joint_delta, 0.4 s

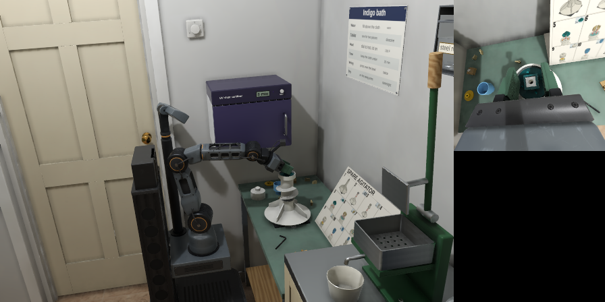R joints 13 -20 111 18 34 158, 477 -60 257, 84 -1 -54, -1 -100 1, 41. Torso joints 176. Base. Camera 8 -1577 963, 12 93 -36, 99 -15 -6

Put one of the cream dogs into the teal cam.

R503516454515523508503
